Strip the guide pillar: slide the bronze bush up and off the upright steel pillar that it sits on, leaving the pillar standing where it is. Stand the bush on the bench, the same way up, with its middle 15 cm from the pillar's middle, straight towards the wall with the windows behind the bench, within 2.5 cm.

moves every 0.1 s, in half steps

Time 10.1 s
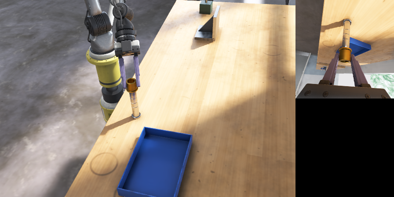C540 R473654443505569428600500507032e440577545

R500470500
R500486500
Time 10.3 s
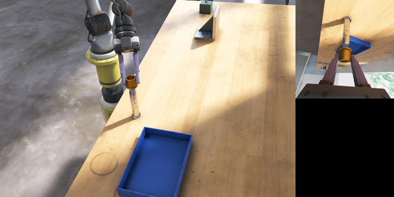C540 R473652444505569428600500507032e440575546

R500494500
hold
hold
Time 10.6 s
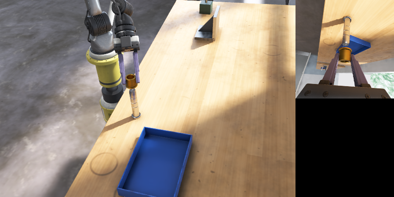C540 R473652444505569428600500507032e439575546

R516498495500500500490e508496488
R535498488e518498478
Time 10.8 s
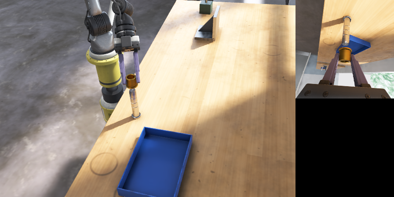C540 R473652443505569428600500507032e440575545

R556504481
R575508474
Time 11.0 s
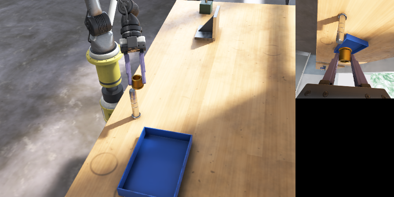C540 R480652441505569428600500507032e443575542

R587518472
R587530472
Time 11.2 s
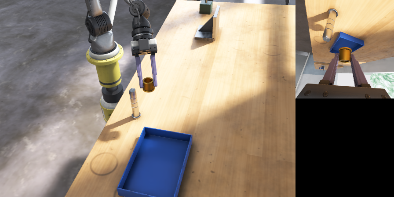C540 R489654438505570428600500507032e449578537

R579548474
R570562476
